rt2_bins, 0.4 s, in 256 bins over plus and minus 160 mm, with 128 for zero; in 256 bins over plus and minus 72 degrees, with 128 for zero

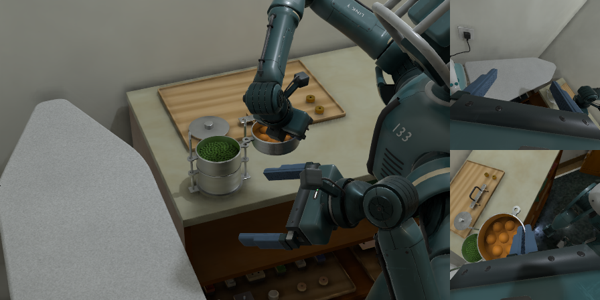R 303 -174 236, -32 -54 -78, -87 50 2, 4. L 362 312 450, 84 -37 -40, -27 -92 28, 110. Base. Camera 333 1161 1199, 8 -79 -60, -100 -8 -2

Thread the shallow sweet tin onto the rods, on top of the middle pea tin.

0 192 89 127 127 127 128 255 128 128 128 128 128 128 0 128 128 128
